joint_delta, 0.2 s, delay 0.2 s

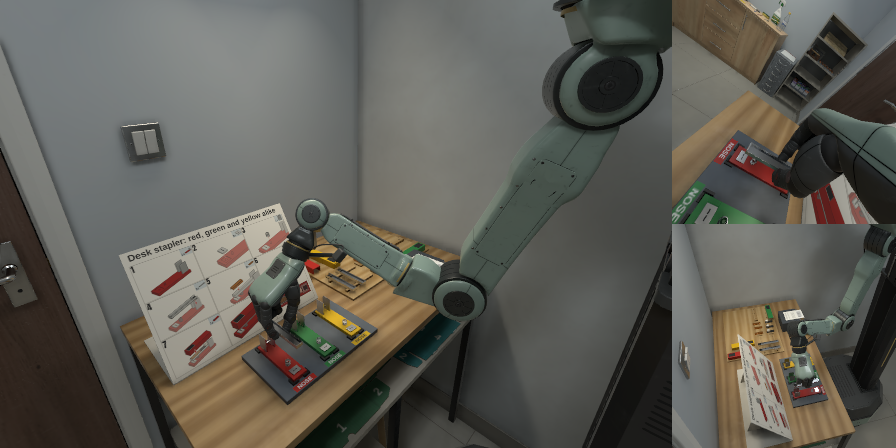R joints -25 14 103 33 -97 -52, 480 318 873, 0 1 -100, 4 100 1, 3, tips 19 40 148, 21 71 150, 8 54 76, -13 51 68. Torso joints 647. Base. Camera -30 630 1383, 66 -63 -41, -70 -71 -2

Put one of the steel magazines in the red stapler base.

R487495480498531497497t501512497i502488496m500500500r500500500 B500500500
